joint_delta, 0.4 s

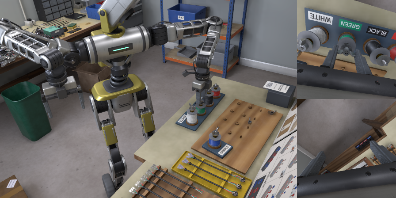R joints -13 127 21 118 -56 78 -145, 352 -305 291, 0 0 -100, 0 100 0, 110. L joints 99 85 -115 131 -100 77 -103, 299 324 97, 0 -1 -100, -51 86 -1, 40. Torso joints 420. Base. Camera 1229 -304 868, -77 29 -56, 39 92 -7

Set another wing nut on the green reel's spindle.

R499500500499500500500500 L494496506500496501395490 B500500500
